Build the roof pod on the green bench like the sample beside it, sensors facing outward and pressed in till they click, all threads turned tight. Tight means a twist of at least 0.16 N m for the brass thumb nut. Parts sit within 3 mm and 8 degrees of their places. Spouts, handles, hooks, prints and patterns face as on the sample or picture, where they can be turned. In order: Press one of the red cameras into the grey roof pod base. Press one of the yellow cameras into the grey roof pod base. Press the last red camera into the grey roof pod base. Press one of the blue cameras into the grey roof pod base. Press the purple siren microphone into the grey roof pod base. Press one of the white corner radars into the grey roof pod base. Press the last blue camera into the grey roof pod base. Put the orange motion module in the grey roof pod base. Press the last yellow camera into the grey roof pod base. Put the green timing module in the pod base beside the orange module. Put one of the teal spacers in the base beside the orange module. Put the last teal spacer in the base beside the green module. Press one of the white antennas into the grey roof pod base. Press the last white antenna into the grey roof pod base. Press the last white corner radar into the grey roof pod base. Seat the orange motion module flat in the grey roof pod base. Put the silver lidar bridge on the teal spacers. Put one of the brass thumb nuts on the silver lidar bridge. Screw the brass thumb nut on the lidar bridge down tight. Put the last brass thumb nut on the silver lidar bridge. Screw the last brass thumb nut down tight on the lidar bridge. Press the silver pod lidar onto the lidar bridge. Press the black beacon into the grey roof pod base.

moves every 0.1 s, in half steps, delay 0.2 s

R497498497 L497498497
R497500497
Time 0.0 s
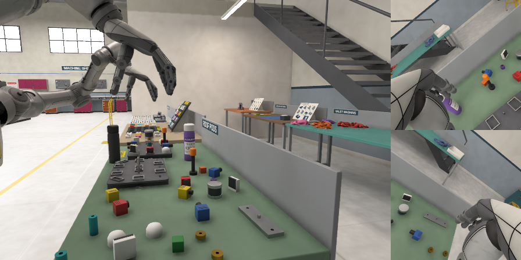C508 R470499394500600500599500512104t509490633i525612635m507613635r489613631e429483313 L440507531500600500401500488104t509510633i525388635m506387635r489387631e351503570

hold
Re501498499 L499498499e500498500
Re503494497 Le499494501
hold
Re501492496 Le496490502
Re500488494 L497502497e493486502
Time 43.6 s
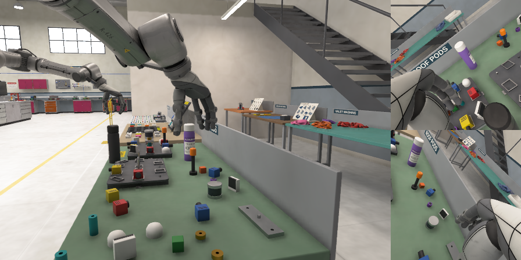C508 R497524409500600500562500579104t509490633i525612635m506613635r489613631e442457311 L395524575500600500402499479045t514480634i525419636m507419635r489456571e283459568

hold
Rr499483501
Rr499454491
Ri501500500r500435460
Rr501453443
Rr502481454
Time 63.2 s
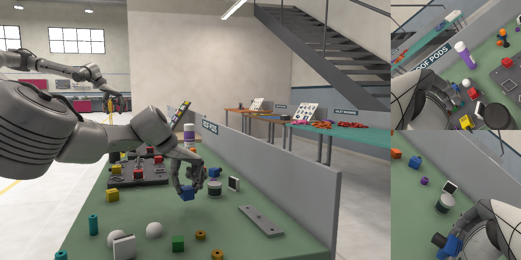C508 R491570431500600500588500547029t515527634i526572635m507572635r489546560e445512334 L395524575499600500402499479045t514480634i525419636m507419635r489456571e283458568

R430468582501464501500t502527492
R428470581501464501500t502527492
R430470582500466500500t502527492
R430470582500466500500t502527492e525496568
R430470582500466503500t502527492
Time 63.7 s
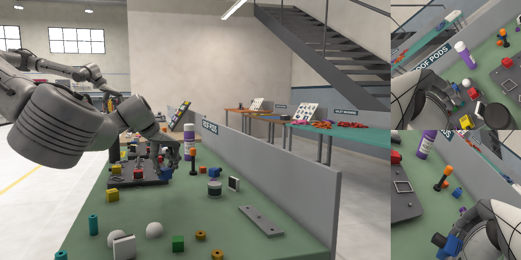C508 R471563454500600500569500573029t515527634i526572635m507572635r489546560e450514348 L395524575499600500402499479045t514480634i525419636m507419635r489456571e283459568

R428468581500466503500t502527492
R428468581501464501500t502527492i498487497
R430470582503464500500t502527492
R430472582501466501500t502527491
R428480581501466501500t502527492i498487496e511486587
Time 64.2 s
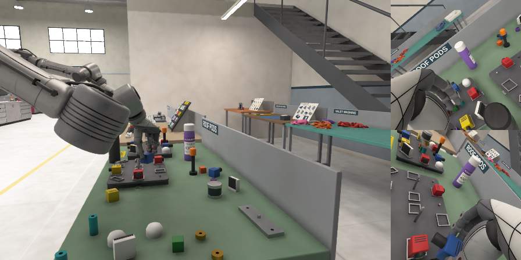C508 R452555476500600499542500591029t515527634i526572635m507572635r489546560e455512368 L395524575499600500402499479045t514480634i525419636m507419635r489456571e283459568

R427492582500466500500t502527492
R430506582500466500500t502527492
R432522579501466501500t502527491
R433538575501468501500t502527491
R436546572503470500500t502527491
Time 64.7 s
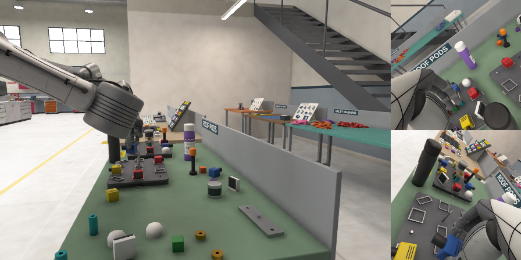C508 R435553497500600499514501599029t515527634i526572635m507572635r489546560e455510387 L395524575499600500402499479045t514480634i525419636m507419635r489456571e283459568

R441548566503472500500t502527492
R448544558501474501500t502527492
R464532540501482501500t502527492
R479520524503490500500t502527491
R491508508503496500500t502527491
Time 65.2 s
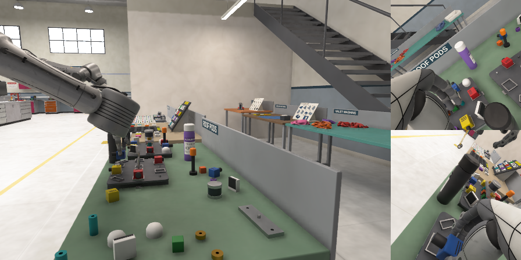C508 R417566518500600499484501599029t515527634i526572635m507572635r489546560e447513410 L395524576499600500402499479045t514480634i525419636m507419635r489456571e283459568

R499502499t502527491
Rt502527491
Rt502527492
Rt502527492
Rt502527492
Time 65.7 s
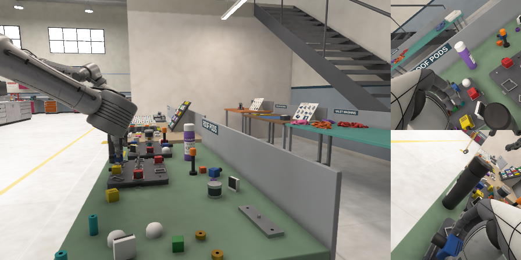C508 R415568520500600500481500598029t515527634i526572635m507572635r489546560e446514411 L395524575500600500402499479045t514480634i525419636m507419635r489456571e283459568

Rt502527491
R500496494t502527491
Rt502527491
Rt502527491
Rt502527491
Rt502527492
R500504497501500501500t502527492
R500518494502500504500t502527491
R500524494502500504500t502527491e496508496
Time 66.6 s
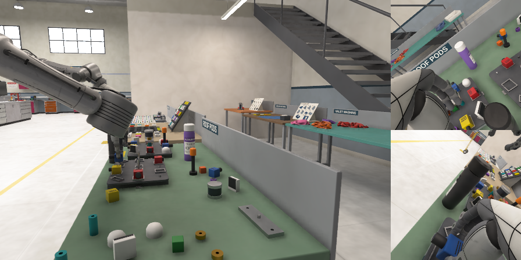C508 R415568520500600500481500598029t515527634i526572635m507572635r489546560e446515410 L395524575500600500402499479045t514480634i525419636m507419635r489456571e283459568

R500520497t502527491
R500514497t501527491
R500510497t501527491
R500506497t501527491
Rt501527492
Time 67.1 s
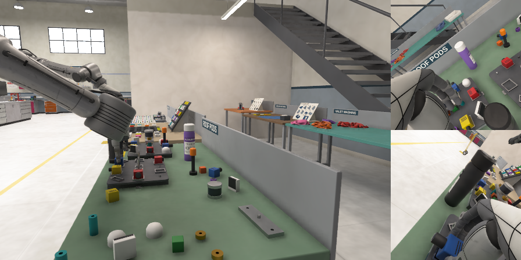C508 R415574519498600501481499598029t515527634i526572635m507572635r489546560e445517409 L395524575500600500402499479045t514480634i525419636m507419635r489456571e283459568

R498500496t501527492
Rt501527492
Rt501527492
Rt503537485i498481493m498482492
R500502497t504540484i497480493m498480492
R500506497t504542482i497478492m499478491
R500512497t504542482
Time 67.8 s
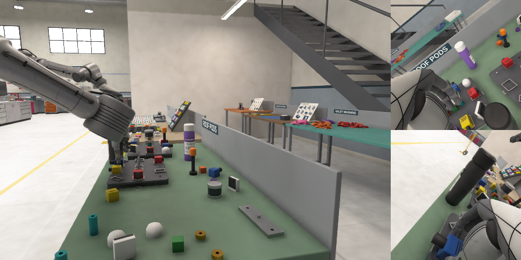C508 R415574519498600501481499598028t515527634i526571635m506572635r489546560e445517409 L395524575500600500402499479045t514480634i525419636m507419635r489456571e283459568

R500518497t504542482
R498524496t504542482
R498530496t505542482
R498536496t505542483
R498538496t505542483
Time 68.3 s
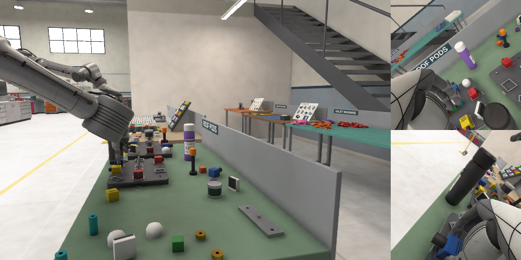C508 R415575520498600501481498598028t515527633i527571635m508571635r489546560e444518410 L395524575500600500402500479045t514480634i525419636m507419635r489456571e283459568

Rt505543482
Rt505543482
Rt505543482
Rt505543482
R500530494t505543482
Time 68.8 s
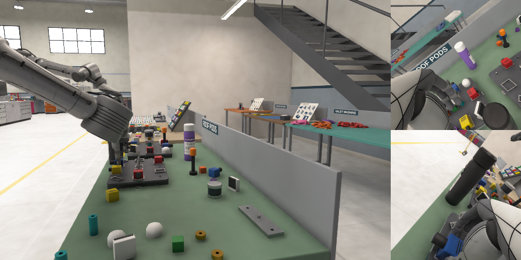C508 R415575520498600501481498598028t515526633i527570635m508571634r489546560e444518410 L395524575500600500402500479045t514480634i525419636m507419635r489456571e283459568

R500518494t505543482
R500508494t505543483
R500498494t505543483
R498492496t505543483
Rt505542482
R498494496t505542482i496478492m498478490
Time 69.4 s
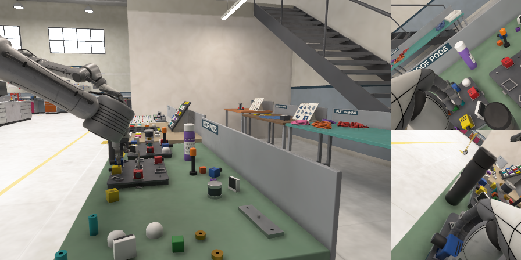C508 R415575520498600500481499598028t515527634i527571635m508571635r489546560e445517410 L395524576500600499402499479045t514480634i525419636m507419635r489456571e283459568

Rt505542482
Rt505542482
R498496496t502523494i498488497m499488496
R500498497t500501500i501500500m501500500
Rt500499500
Ri500501500m500501500
Rt500500499
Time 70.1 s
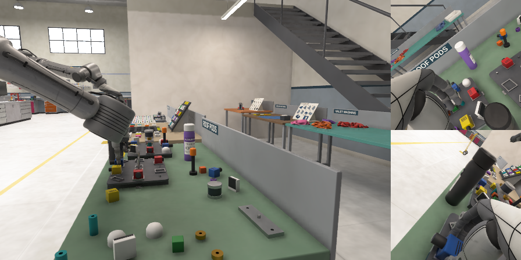C508 R415574520498600501481499598031t514525634i527572636m508573636r489546560e445517409 L395524575500600500402499479045t514480634i525419636m507419635r489456571e283458568

Ri499501500m499501500
Rt499496499i500504499m500504499r500500501
R500494497t499493500i500509499m500508499r500498505
R500482497t499495501i500507500r500497507
R507466495500502500500t500499501i499503500m499503500r500498507
R522444490500508500500r500499506
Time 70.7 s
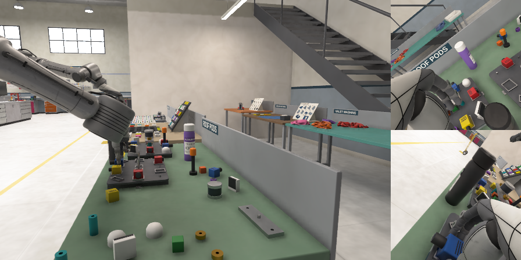C508 R415574519498600501481499598044t514520633i526580635m508580635r489545563e445517409 L395524575500600500402499479045t514480634i525419636m507419635r489456571e283459568

R541430481500512500500
R564432471500520500500t500501500
R583446464499526499500r500500501e532468461
R597466461499530499500e526476456
R604482459500532500500e520486454
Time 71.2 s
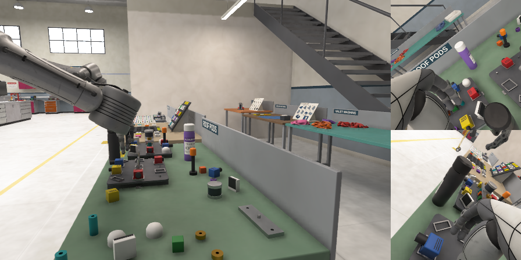C508 R427559515498600501493499600045t514520634i526581635m507581635r489543571e452509402 L395524575500600499402499479045t514480634i525419636m507419635r489456571e283459568

R605494457500534500500
R604496456499534499500
R602496457499534499500
R602496457499532499500
R604498456499532499500
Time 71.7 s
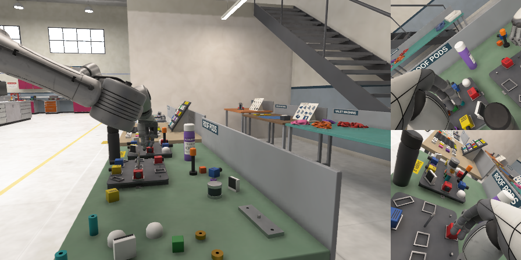C508 R452555506498600501520499598045t514520634i526581635m507581635r489543571e456507392 L395524575500600499402499479045t514480634i525419636m507419635r489456571e282458568

R604498456501534499500
R605498457501534499500
R602502457499532499500e505490488
R600516458499532499500e503496494
R597532461500532497500e496508502
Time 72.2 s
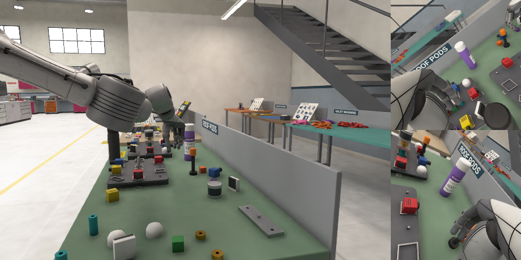C508 R483555494499600501552500585045t514520634i526581635m507581635r489543571e458506383 L395524575500600500402499479045t514480634i525419636m507419635r489456571e282458568

R591548464500530497500e491516510
R586554464500528497500
R579554466500526497500
R566546471500522497500
R546534479500514497500
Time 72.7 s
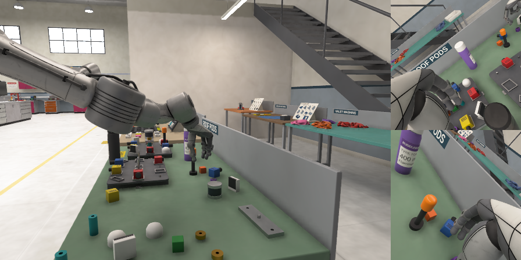C508 R509566484499600500574500567045t514520634i526581635m507581635r489543571e456509384 L395524575500600500402499479045t514480634i525419636m507419635r489456571e282458568

R526520489500508497500
hold
hold
R497498497500500500500
hold
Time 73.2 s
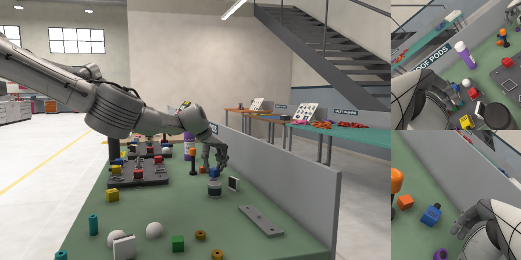C508 R518573480500600500580500560045t514520634i526581635m507581635r489543571e455511387 L395524575500600500402499479045t514480634i525419636m507419635r489456571e282458568

hold
R499514499t500502500i500499500m500498500
R499530499t501505500i500496500m500496500
R497538497m500496500
R497538497t501504500i500496500m500496500
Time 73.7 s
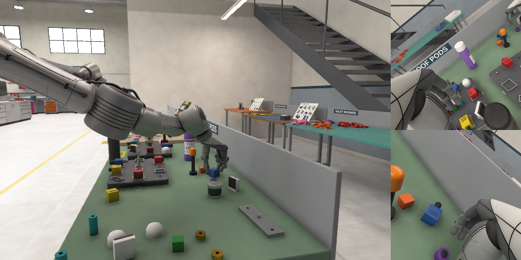C508 R518576480500600500580500560041t514522634i526580635m507579635r489543571e454512388 L395524575500600500402499479045t514480634i525419636m507419635r489456571e282458568

R498532496t501503500i500497500m500496500
R500520497t501503500i500497500m500496500
Rt501503500i500497500m500496500
Rt501503500i500497500m500496500
Rt501503500i500497500m500496500
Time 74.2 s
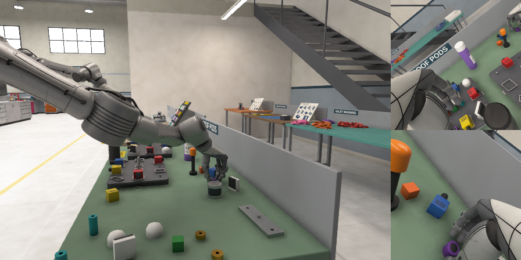C508 R518583480500600500580500560029t515528634i526574635m507573635r489543571e452515390 L395524575500600500402499479045t514480634i525419636m507419635r489456571e282458568

Rt501503500i500497500m500496500
Rt501504500i500497500m500496500
Ri500497500m500496500
Rt501503500i500497500m500495500
Rt500498500i500497501m500501500
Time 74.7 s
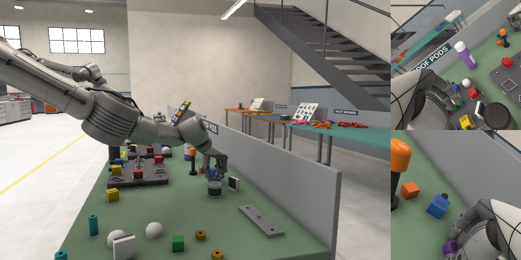C508 R518583480500600500580500560020t516532634i525569635m507567635r489543571e452515390 L395524575500600500402499479045t514480634i525419636m507419635r489456571e282458568

Ri500497501
Ri500496500
Ri500494500
Rt500501500i500498500
R497498497t501507499i499498499m500497499r500500499
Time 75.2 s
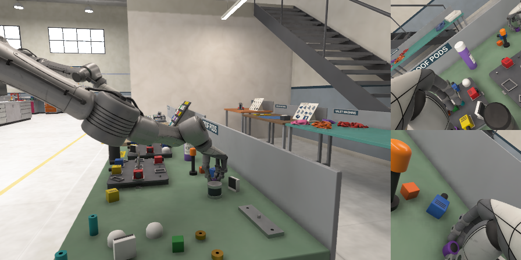C508 R518583480500600500580500560020t515529634i526564636m507568635r489543571e452515390 L395524575500600500402499479045t514480634i525419636m507419635r489456571e282458568

R494488497t501513497i499496498m500495498r500500497
R489476501t501513497i499494498m500495498
R468462506t501512496i499492497m500495498r500500497
R443456513501502501500t501514496i498491497m500494498r500500497e506496481
R420458517t501516495i498490496m500493497r500500497e502502483
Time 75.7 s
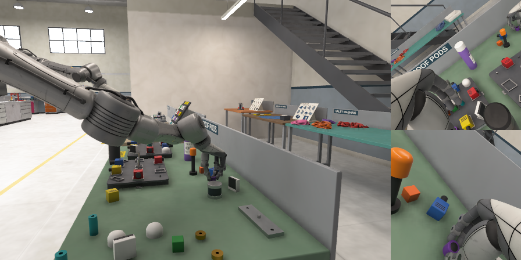C508 R515579481500600500580500560016t516533634i526565636m507566635r489543568e453515388 L395524575500600499402499479045t514480634i525419636m507419635r489456571e282458568

R408464522500502500500t501519494i498489496m499492497r500500497e495510493
R404466524500502500500t502522493i498488495m499491496r500501497e493512502
R404466524499504501500t502524492i498487495r500501497
R402466525t502524492i497486495m500490496
R401466524499502501500t502524491r500501498
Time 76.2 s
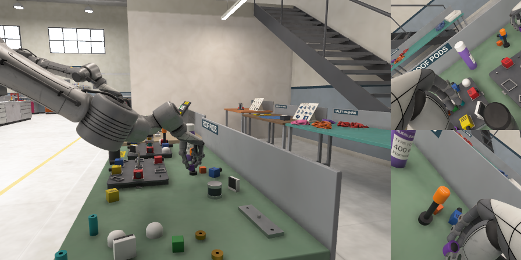C508 R494570487501600501581499558015t516533634i526564635m506564634r489544563e452516384 L395524575500600499402499479045t514480634i525419636m507419635r489456571e282458568

R401466524t502524491
R402466523499502501500t502524492r500501499e490508532
R402466525t502523492r500502499e488508538
R402466525499502501500t502524492e485510543
R402468525500504500500t502524492e481510548
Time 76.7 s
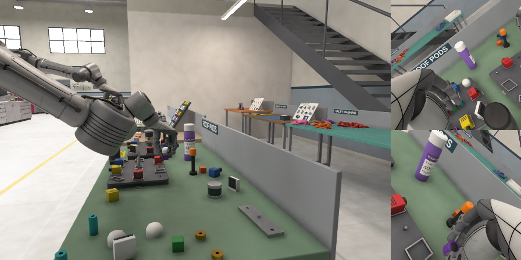C508 R468561493500600500583500556015t516534634i526564636m507565635r489545561e449520389 L395524575500600500402499479045t514480634i525419636m507419635r489456571e283458568

R401474524t501524492
R399488525499502501500t501524492
R399506525t501524492
R406530524499502501500t501524492
R415548520t501524491e457530536
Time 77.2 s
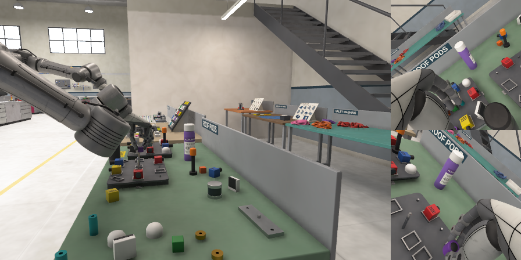C508 R439556501500600500584500554015t516533634i526564636m507565635r489547560e441525403 L395524575500600500402499479045t514480634i525419636m507419635r489456571e283459568

R423554517500502500500t501520493i498487495m500492496e458528529
R434548514t501523492i498486495m500491496e460526526
R452536508501502501500t501520493i498487495e470520519
R469522505t500518494i497489496m499493497
R486510501t500516495i497490497
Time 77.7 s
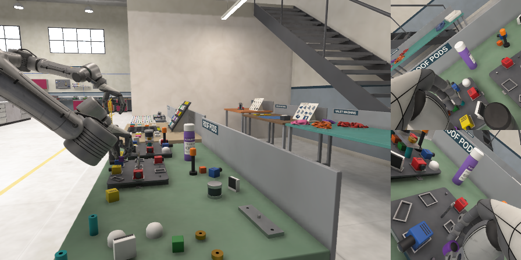C508 R420568506500600500585500552015t516533634i527564635m507565635r489547560e430533411 L395524575500600500402499479045t514480634i525419636m507419635r489456571e283459568

Rt500517495
Rt500517494m500494497
Rt500517495i498489496
R500500497t500517495
R500508497501500499500t500517495
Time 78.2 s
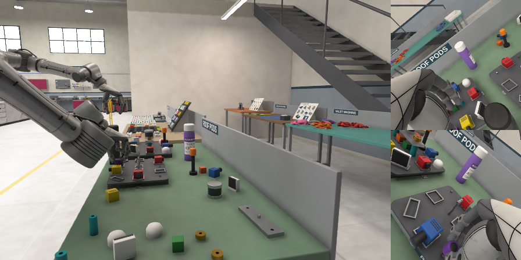C508 R418570507499600500585500552015t516533634i526564636m507565634r489547560e429534411 L395524575500600500402499479045t514480634i525419636m507419635r489456571e283459568

R500518494503500497500t500517495
R500520494503500497500t500517495i498490496m500494498
R498518496t500517495
R500516497t500517495
R499514499t500517495
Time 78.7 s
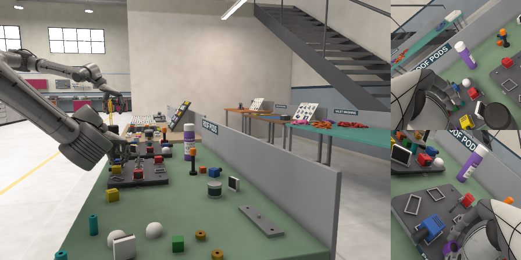C508 R418574506501600502585498552015t516533634i526564636m507565635r489547560e428535410 L395524575500600500402499479045t514480634i525419636m507419635r489456571e283459568

R500508497t500517495
Rt500517495
R500498497t500517495
Rt500517495
Rt500520493i497488496m499492497
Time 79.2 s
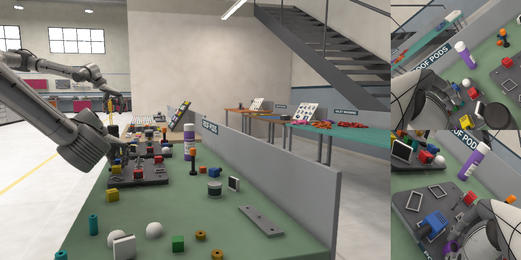C508 R418576506501600502585498552015t516533634i526564635m507565635r489547560e428536409 L395524575500600500402499479045t514480634i525419636m507419635r489456571e283459568

R500500497t501528489i497485494m499488495
R500502497t502529489i497484494
R500508497t502530488i497483493m500487494
R500514497t502533486i496481492m500485493
R500518497t503537483i495479491m499484492
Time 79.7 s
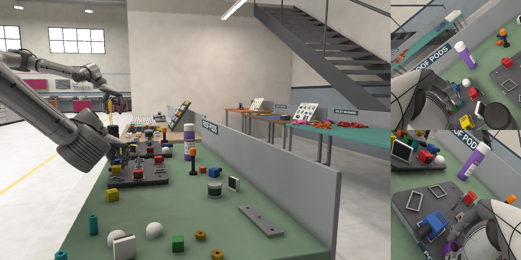C508 R418576506501600502585498552014t516534634i526563635m506564635r489547560e428536409 L395524575500600500402500479045t514480634i525419636m507419635r489456571e283459568

R500524497t504541480i495478490m499482491
R501528499t505541480m499482491
R500534497t505541480
R499534499t505542480i494480491
Rt505541480
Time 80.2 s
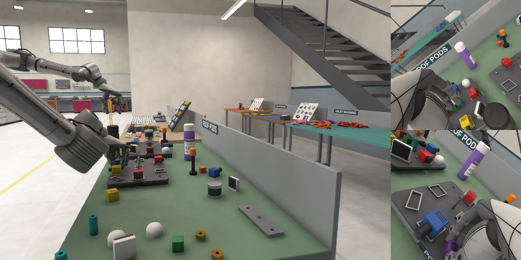C508 R419577506502600502586497552013t516533634i528562635m508564634r489547560e427536409 L395524575500600500402500479045t514480634i525419636m507419635r489456571e283459568

Rt505541480
Rt505541481
R499530499t505541481e499502499
R499522499t505542481
R499510499t505542481
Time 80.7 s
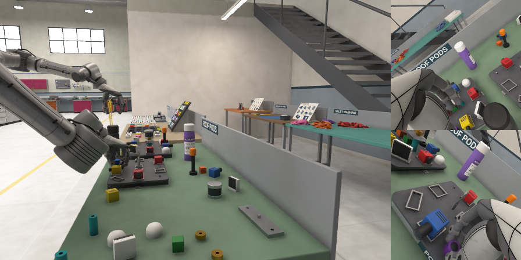C508 R419577506502600502585497552013t516533633i528561635m508564634r489547560e427536409 L395524575500600500402500479045t514480634i525419636m507419635r489456571e283459568

R499500499t505542481
R499494499t505542480
R499492499t505542480
Rt505541480
Rt505541480
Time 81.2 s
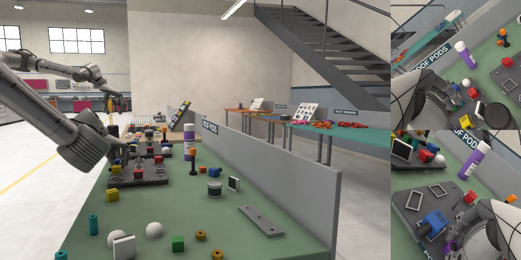C508 R419577506501600501585499552013t516533634i528562635m509564634r489547560e428536409 L395524576499600499402499479045t514480634i525419636m507419635r489456571e283459568

Rt505541480
Rt504532487i495485494m497486493
R499496499t501511497i498495498m499495498
R501496499500500500500t500499500i500501500m501500500
Rm501501500
R500498497m501501500
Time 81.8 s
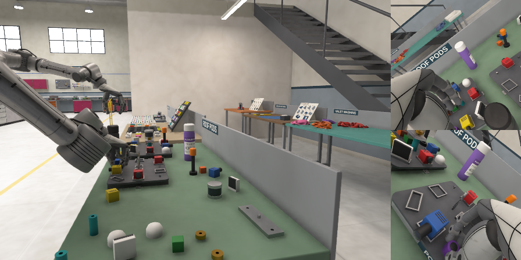C508 R418577506501600501585498552014t516533634i528562635m507564635r489547560e428536409 L395524575500600500402499479045t514480634i525419636m507419635r489456571e283459568

Rt500501500i500501500m500501500
Rt500499500i500503500m500503500
Ri500504500r500499502
R500488497t499496499i499507500m500506500r500498504
R503474497t499494500i498509500m499508500r500498506
R515452492t499494500i498509500m499508500r500498507e520480505
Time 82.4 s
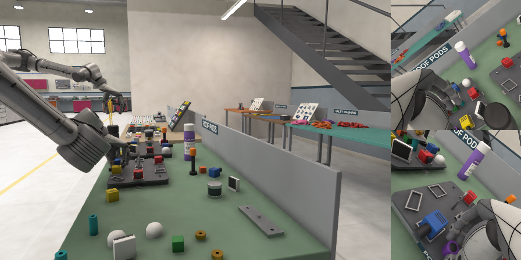C508 R419576506501600501585498552022t515529634i529567635m509569635r489546561e428536409 L395524575500600500402499479045t514480634i525419636m507419635r489456571e283459568

R530432487t500497500r500499506e533470500
R554428479i499503500m499502500r500499504e542466486
R575434470e548466473
R590450465r500500501e549468460
R598468462e545470452
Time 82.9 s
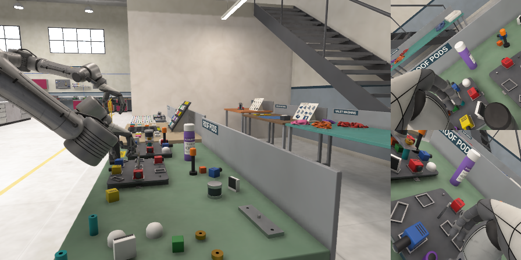C508 R426563504501600501585498552037t514524634i526577635m507577635r489544570e434531408 L395524575500600500402499479045t514480634i525419636m507419635r489456571e283458568

R603484460e542472447
R604498459
R604506459500500500500
R604510459
R603510460
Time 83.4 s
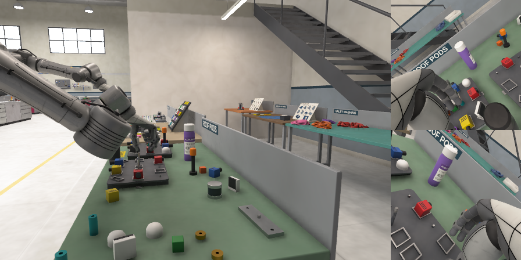C508 R455556493501600501585499552038t514524634i526578635m507577635r489544571e447522391 L395524575500600500402499479045t514480634i525419636m507419635r489456571e283459568

R603510460e522474461
R604512459500500500500e522472463
R604512459e518474468
R603512460
R603510460
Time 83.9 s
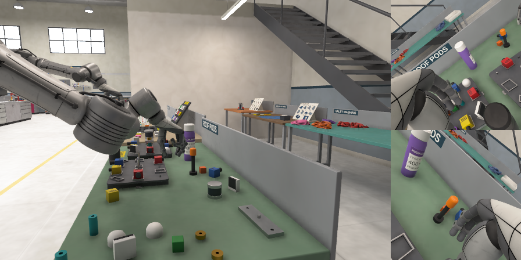C508 R483560483500600500585500552038t514524634i526578635m507577635r489544571e453516380 L395524575500600500402499479045t514480634i525419636m507419635r489456571e282459568

R603510460
R604512459
R603512460
R603512460
R597514463
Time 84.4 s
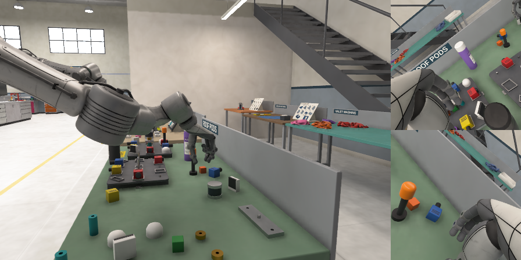C508 R509563474500600500585500552038t514524634i526578635m507577635r489544571e456511376 L395524575500600500402500479045t514480634i525419636m507419635r489456571e282458568

R586516467e510478531
R562514475499498499500
R539512484
R515508492
hold
